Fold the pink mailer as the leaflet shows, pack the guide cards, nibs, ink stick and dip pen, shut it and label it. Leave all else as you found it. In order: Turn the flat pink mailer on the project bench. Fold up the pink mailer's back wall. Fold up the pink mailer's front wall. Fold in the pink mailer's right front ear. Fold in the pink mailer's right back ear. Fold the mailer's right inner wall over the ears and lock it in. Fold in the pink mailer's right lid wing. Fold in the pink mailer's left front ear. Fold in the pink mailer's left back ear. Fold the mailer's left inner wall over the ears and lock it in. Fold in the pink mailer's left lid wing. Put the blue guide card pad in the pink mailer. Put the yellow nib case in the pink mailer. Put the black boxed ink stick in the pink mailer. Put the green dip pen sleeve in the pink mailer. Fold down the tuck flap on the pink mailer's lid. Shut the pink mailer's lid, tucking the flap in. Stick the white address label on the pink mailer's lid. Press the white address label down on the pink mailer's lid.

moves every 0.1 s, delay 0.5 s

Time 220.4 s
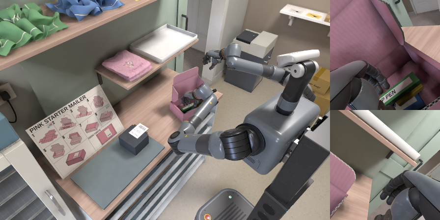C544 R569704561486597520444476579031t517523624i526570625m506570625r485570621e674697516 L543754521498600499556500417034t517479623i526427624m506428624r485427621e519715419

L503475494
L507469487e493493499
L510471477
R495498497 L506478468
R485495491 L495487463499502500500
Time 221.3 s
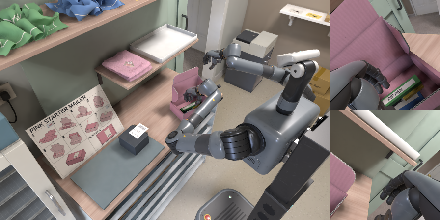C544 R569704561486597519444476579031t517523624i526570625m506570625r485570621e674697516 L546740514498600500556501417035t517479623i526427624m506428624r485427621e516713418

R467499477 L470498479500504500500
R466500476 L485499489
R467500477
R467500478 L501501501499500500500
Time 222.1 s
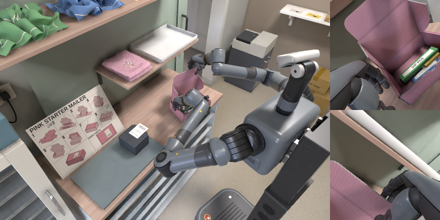C544 R543702543486597520444476579031t517523624i526570625m506570625r485570621e649698519 L527736491500600501547501412035t517479623i526427624m506428624r485427621e504710388

hold
hold
hold
L499500500
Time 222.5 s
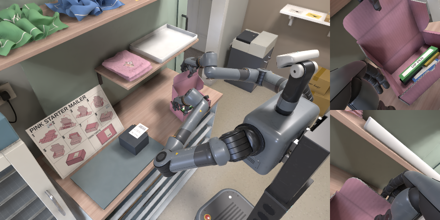C544 R534702537486597520444476580031t517523624i526570625m506570625r485570621e638697519 L527737492500600500547500412035t517479623i526427624m506428624r485427621e504711388

hold
L500500500
hold
hold
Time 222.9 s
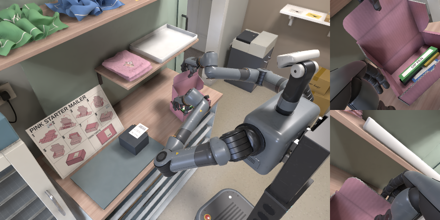C544 R534702537486597519444476580031t517523624i526570625m506570625r485570621e638697519 L527737492500600500547500412035t517479623i526427624m506428624r485427621e504710389

Rt500504500i500498500m500497500r500499500 L486505496503507498500t500503500i500497500m500497500r500497500
Rt500506500i500496500m500495500r500496500 L473509492506514497500t500509500i501492500m500491500r499492500
Rt500506500i500496500m500495500 L467510491507516496500t500512500i501489500m500488500r499489500
Rt500506500i500495500m500495500r500496500 L468510494506516496500
Rt500505500i500495500m500495500r500496500 L471510500505517496500
Rt500505500i500495500m500495500r500496500 L475510507505517496500
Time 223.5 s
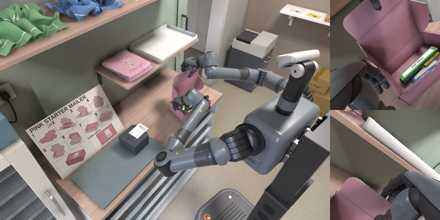C544 R534702537486597519444476580031t517523624i526570625m506570625r485570621e638697519 L527737492500600500547500412035t517479623i526427624m506428624r485427621e504710388

Rt500505500i500495500m500494500r500496500 L478510514504516496500
R500501500501500500500t500506500i500495500m500494500r500496500 L480510519503516495500
R502502496507500504500t500506500i500495500m500494500r500496500 L483511523502516495500
R505503493512500508500t500506500i500495500m500494500r500496500 L485511525502517495500
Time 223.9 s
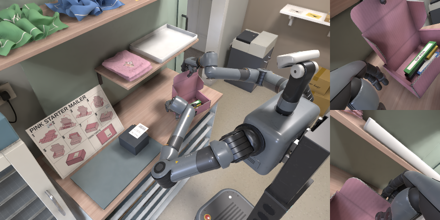C544 R534702536486597520444476579019t517529624i525566625m506565625r486566621e638697519 L514741489506599508526506404056t517489623i527417624m506416624r484417621e502706373

R507504492514500510500t500505500i500495500m500499500r500496500 L486510526502517495500
R507505492515500510500t500501499i499495500r500496500 L487510527501517495500
R507507492515500510500t501513495i500494497m500495497r501493500 L487511527501517495500
R506509492515500511500t503524489i499488494m500491495r500497499 L490511528502516496500
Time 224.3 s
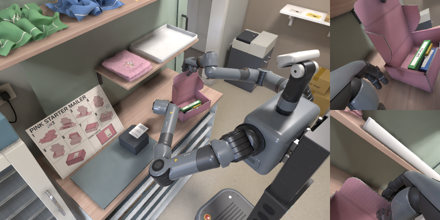C544 R534702537486597520444475579007t517536624i525560625m506558625r486561621e638697519 L505746494516598511501511401059t517491623i527416624m506415624r484415621e499702375

R506511493515500510500t504533484i499484492m500489495r500495498e516510495 L503509526502513497500
R506512492515500510500r501493497e514509495 L516507523501509498500
R506513493515501510500t505529486i499483492m500488495r500494497e513510494 L522504517
R505515494514501510500 L524502512
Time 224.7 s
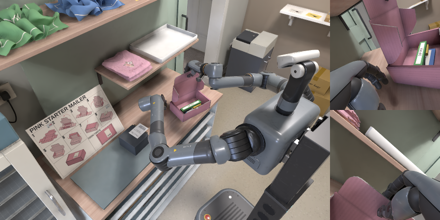C544 R536703534473588539449452572001t517539625i524556626m506556626r487557621e645702517 L498750505526596508477515404059t517491623i527416624m506415624r484415621e500702393

R504518496514500510500r501493497 L524502511
R503519498515500510500 L523503511
R501521500514500509500 L514502508
R500522501514500510500t505529485m500488494r500495498
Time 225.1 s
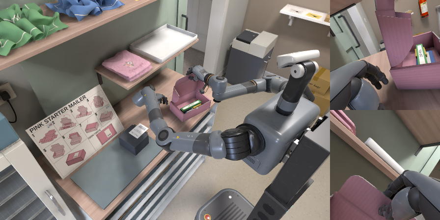C544 R538704530460571558459430558000t516542623i524556625m506556625r487557622e652707515 L500754516534594505459519411059t517491623i527416624m506415624r484415621e506702414

R500521501514500510500e497506496
R501518500513500509500e494504498
R501512501508500505500 Li500499501m500500501
R500507502502500502500
